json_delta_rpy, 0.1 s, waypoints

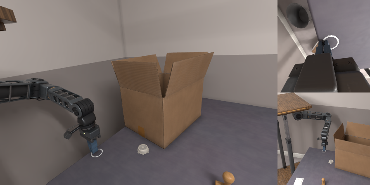R 486 -369 762, 0 0 -100, -70 -71 0, 8. Camera -65 -559 1219, 94 -9 -33, -12 -99 -8

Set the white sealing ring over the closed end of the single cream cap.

{"arm": {"position": {"x": -0.6, "y": -6.1, "z": 21.0}, "rotation": {"roll": -0.1, "pitch": -0.3, "yaw": 0.0}, "grip": 0.06}}
